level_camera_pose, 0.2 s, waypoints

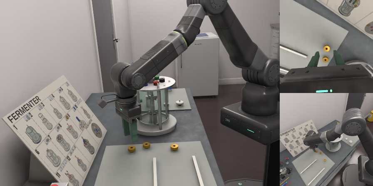R -67 436 821, 0 100 0, -49 0 87, 48. Base. Camera 512, -3 32 95, 100 8 0
R483609455500600500451500587048 B500500500

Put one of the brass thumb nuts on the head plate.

R483612455
